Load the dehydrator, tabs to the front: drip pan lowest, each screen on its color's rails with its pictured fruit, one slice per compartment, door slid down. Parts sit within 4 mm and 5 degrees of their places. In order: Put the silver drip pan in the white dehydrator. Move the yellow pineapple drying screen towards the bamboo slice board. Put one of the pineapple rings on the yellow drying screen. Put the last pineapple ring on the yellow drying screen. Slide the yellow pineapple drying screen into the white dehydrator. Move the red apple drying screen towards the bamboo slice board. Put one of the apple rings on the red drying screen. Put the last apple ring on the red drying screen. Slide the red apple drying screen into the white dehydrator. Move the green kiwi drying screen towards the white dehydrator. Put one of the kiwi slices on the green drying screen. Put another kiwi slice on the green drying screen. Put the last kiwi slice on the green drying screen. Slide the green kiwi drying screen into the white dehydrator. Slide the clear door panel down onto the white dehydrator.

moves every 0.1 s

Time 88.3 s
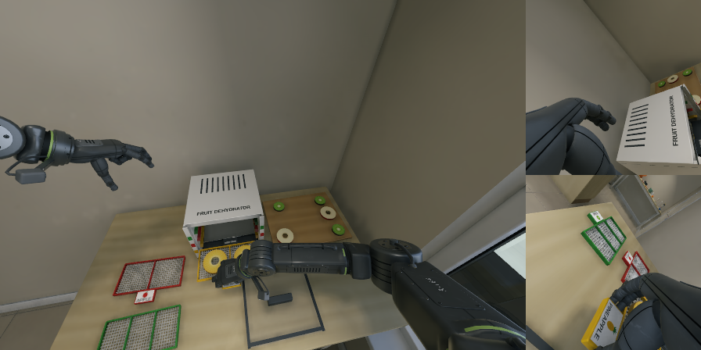C542 R476661305497598520401500483052t513507605i520571606m506571606r491536547l482535542e573603293 L423574333515598515433521429076t513506604i520416605m505416605r492467555l482467550e374552244

R500499505
R500499506
R500499506
R500499506
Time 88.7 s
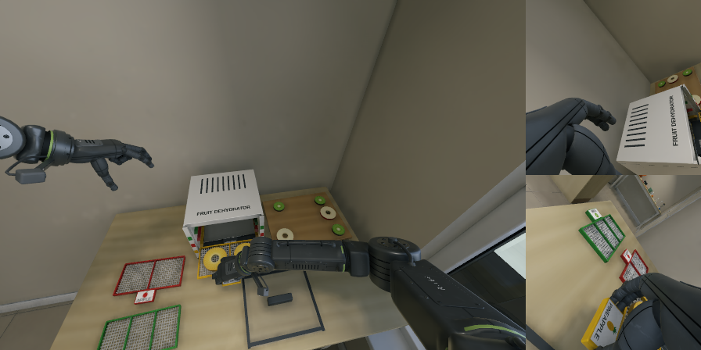C542 R476661307497598520401500483052t513507605i520571606m506571606r491536547l482535542e572602293 L423574333515598515433521429076t513506604i520416605m505416605r492467555l482467550e374552244

R500499506
R500499505
R500499505
hold
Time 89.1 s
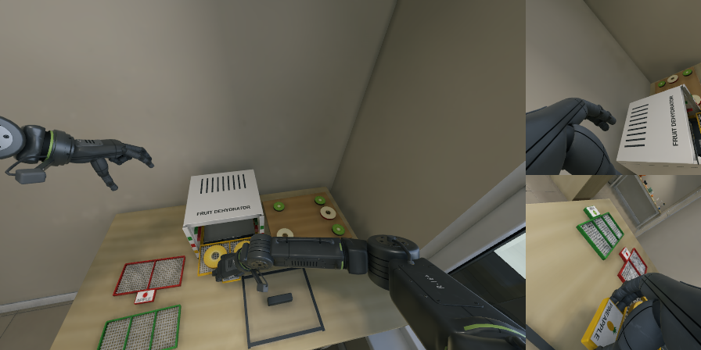C542 R476661309497598520401500483052t513507605i520571606m506571606r491536547l482535542e571602294 L423574333515598515433521429076t513506604i520416605m505416605r492467555l482467550e374552244

hold
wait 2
R500499502500500501500
R500499505
R500499508
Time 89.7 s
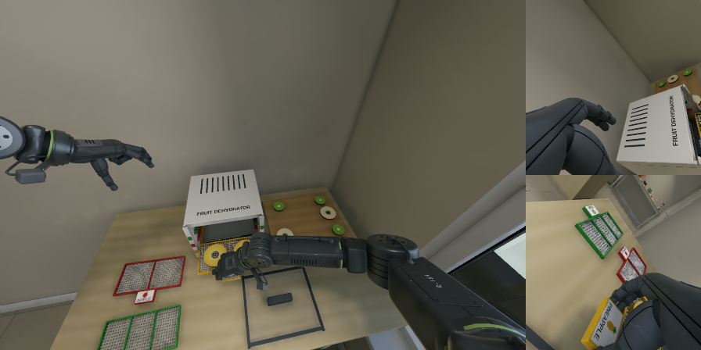C542 R475661310496598520401499483052t513507605i520571606m506571606r491536547l482535542e571601294 L423574333515598515433521429076t513506604i520416605m505416605r492467555l482467550e374552244

R499499511
R498499514t501533493m499481494
R498499518
R497499522
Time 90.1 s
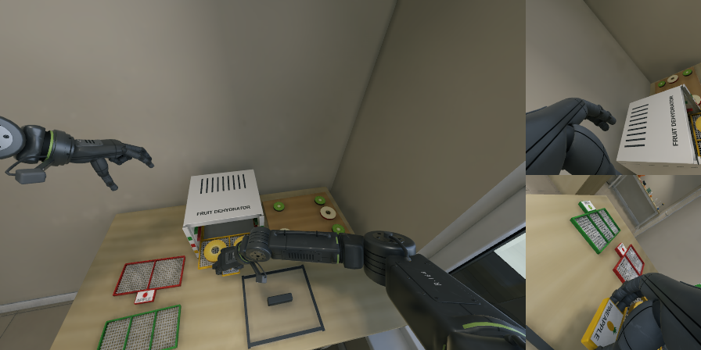C542 R475661315496598519401499483052t513506605i520571606m505571606r491536547l482535542e569600296 L423574333515598515433521429076t513506604i520416605m505416605r492467555l482467550e374552244

R497499525
R496498527
R496498528
R496498526
